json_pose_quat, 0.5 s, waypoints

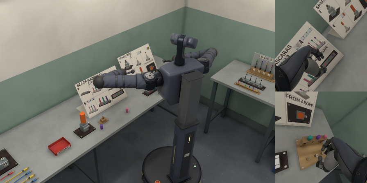R 553 -292 98, -4 2 -100, 90 -44 -5, 10, tips 18 29 107, 17 65 108, 6 44 74, -10 40 66, -21 39 60. L 468 280 170, 0 -1 -100, -100 0 0, 31, tips 15 -24 125, 24 -70 125, 7 -70 125, -10 -41 66, -22 -39 60. Base. Camera -1287 996 1494, 72 -36 -59, -45 -89 0
{"right": {"position": [0.553, -0.292, 0.098], "rotation": [0.019, -0.849, -0.528, 0.014], "gripper": 0.010, "thumb": [0.018, 0.029, 0.107], "index": [0.017, 0.065, 0.108], "middle": [0.006, 0.044, 0.074], "ring": [-0.010, 0.040, 0.066], "little": [-0.021, 0.039, 0.060]}, "left": {"position": [0.468, 0.280, 0.170], "rotation": [0.003, 0.708, -0.706, 0.002], "gripper": 0.031, "thumb": [0.015, -0.024, 0.125], "index": [0.024, -0.070, 0.125], "middle": [0.007, -0.070, 0.125], "ring": [-0.010, -0.041, 0.066], "little": [-0.022, -0.039, 0.060]}, "base": [0.000, 0.000, 0.000]}

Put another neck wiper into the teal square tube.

{"right": {"position": [0.559, -0.322, 0.037], "rotation": [0.018, -0.852, -0.524, 0.013], "index": [0.018, 0.065, 0.108], "middle": [0.006, 0.044, 0.075], "ring": [-0.010, 0.040, 0.065], "little": [-0.021, 0.039, 0.059]}, "left": {"position": [0.468, 0.280, 0.169], "thumb": [0.014, -0.024, 0.125], "ring": [-0.010, -0.040, 0.065], "little": [-0.021, -0.039, 0.060]}}
